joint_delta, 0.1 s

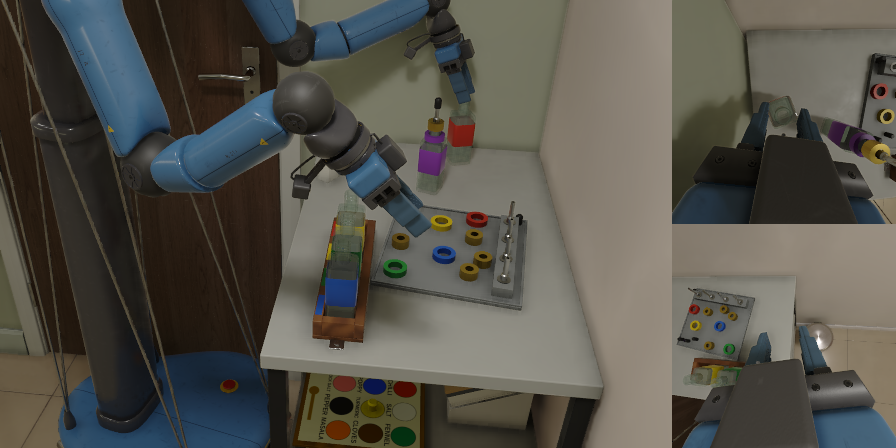R joints 14 16 113 25 -93 -30, 609 -246 291, 60 29 -74, 44 -90 0, 42. L joints 36 20 90 15 -89 -33, 555 494 172, 43 0 -90, 0 -100 0, 42. Torso joints 825. Base. Camera 770 -1067 807, -26 80 -54, 94 33 2

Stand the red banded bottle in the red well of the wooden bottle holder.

L500493478500528492500 B500500500
